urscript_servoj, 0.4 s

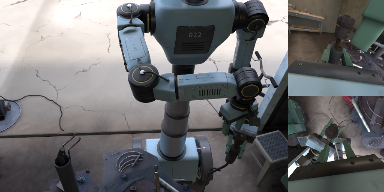R joints 83 -3 -80 84 -102 98 62, 405 101 271, 6 2 -100, 38 -93 0, 45. L joints -11 8 -12 121 -149 27 -23, 456 112 200, 89 -45 -11, -45 -89 1, 33. Torso joints 449. Camera 909 -221 989, -68 3 -73, 4 100 0
servoj([1.4412, -0.0469, -1.4023, 1.4618, -1.7751, 1.7030, 1.0882]) # right
rq_move(151) # right
servoj([-0.1833, 0.1452, -0.2093, 2.1134, -2.5938, 0.4798, -0.4062]) # left
rq_move(180) # left
set_torso([0.449])

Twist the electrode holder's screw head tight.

servoj([1.4685, -0.0733, -1.3930, 1.3900, -1.7421, 1.7128, 0.9154]) # right
rq_move(121) # right
servoj([-0.1842, 0.1427, -0.2077, 2.1168, -2.5961, 0.4850, -0.4041]) # left
rq_move(255) # left
